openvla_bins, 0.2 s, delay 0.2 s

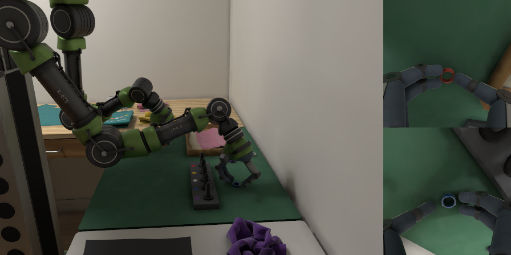R 141 176 1007, 2 94 33, -81 -18 56, 34, tips 0 -26 129, 12 25 130, -12 25 131. L -111 69 1271, 2 95 33, 98 -8 18, 17, tips 0 19 129, 12 -15 130, -12 -15 130. Base. Camera 509, -2 -94 -33

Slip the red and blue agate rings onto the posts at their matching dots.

128 130 129 128 128 128 69 128 128 128 128 128 128 128 128 128 128 128 128 128 128 128 4 128 128 128 128 128 128 128 128 128 128 128 128
